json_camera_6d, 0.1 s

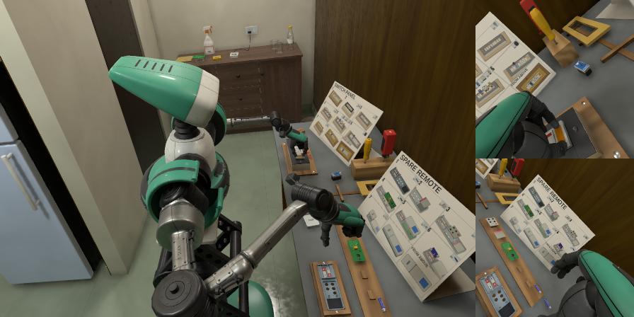R 265 201 863, 11 82 56, 90 -32 29, 66, tips 16 6 125, 23 87 126, 6 87 126, -10 40 66, -21 39 60. L 299 -22 1599, 12 82 56, -99 10 6, 11, tips 15 -28 125, 15 -64 125, 6 -44 74, -10 -40 66, -22 -39 60. Base. Camera 993, -10 -82 -56
{"right": {"position": [0.265, 0.201, 0.863], "rotation": [-0.413, -0.474, 0.778, 0.904, -0.318, 0.286], "gripper": 0.066, "thumb": [0.016, 0.006, 0.125], "index": [0.023, 0.087, 0.126], "middle": [0.006, 0.087, 0.126], "ring": [-0.010, 0.040, 0.066], "little": [-0.021, 0.039, 0.060]}, "left": {"position": [0.299, -0.022, 1.599], "rotation": [0.010, 0.562, -0.827, -0.993, 0.102, 0.057], "gripper": 0.011, "thumb": [0.015, -0.028, 0.125], "index": [0.015, -0.064, 0.125], "middle": [0.006, -0.044, 0.074], "ring": [-0.010, -0.040, 0.066], "little": [-0.022, -0.039, 0.060]}, "base": [0.000, 0.000, 0.000]}

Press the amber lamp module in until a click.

{"right": {"position": [0.266, 0.201, 0.864], "rotation": [-0.413, -0.473, 0.778, 0.904, -0.317, 0.287], "gripper": 0.066, "thumb": [0.016, 0.006, 0.125], "index": [0.023, 0.087, 0.126], "middle": [0.006, 0.087, 0.126], "ring": [-0.010, 0.040, 0.066], "little": [-0.021, 0.039, 0.060]}, "left": {"position": [0.299, -0.011, 1.608], "rotation": [0.010, 0.560, -0.828, -0.994, 0.098, 0.054], "gripper": 0.010, "thumb": [0.015, -0.029, 0.124], "index": [0.015, -0.065, 0.125], "middle": [0.006, -0.044, 0.074], "ring": [-0.010, -0.040, 0.067], "little": [-0.021, -0.039, 0.060]}, "base": [0.000, 0.000, 0.000]}
